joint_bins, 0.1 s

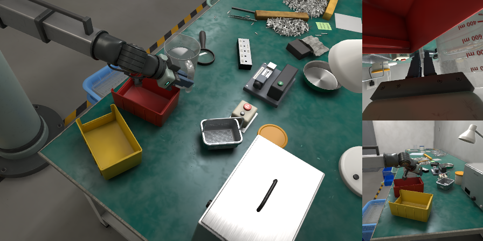R joints 71 89 138 143 41 -56 -55, 449 -814 90, 69 -34 -63, 48 88 5, 12. Camera -47 -1211 777, 44 36 -82, 70 -71 6

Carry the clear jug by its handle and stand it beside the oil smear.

128 128 128 128 128 128 128 78
